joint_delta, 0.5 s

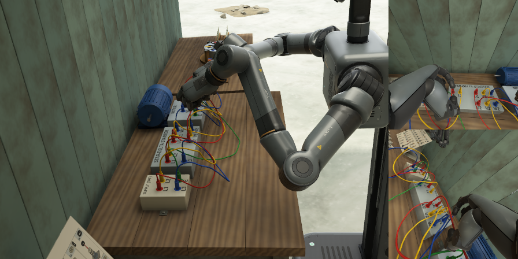R joints 43 66 -39 131 49 -60 34, 565 -100 175, 27 5 -96, 77 59 24, 20, tips 18 21 108, 26 71 109, 6 44 75, -13 40 67. L joints 38 46 -11 130 51 -99 85, 556 147 264, 12 -54 -84, -93 -35 9, 8, tips 17 -29 107, 25 -64 109, 6 -44 75, -13 -40 67. Torso joints 583. Base. Camera 361 1353 814, 15 -87 -47, -99 -12 -10

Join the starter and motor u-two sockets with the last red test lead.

R537568598501658467452501t500500500i500500500m500499500r500501500 L501500499500500499501501t500500500i500499500m500500500r500500500 B500500500
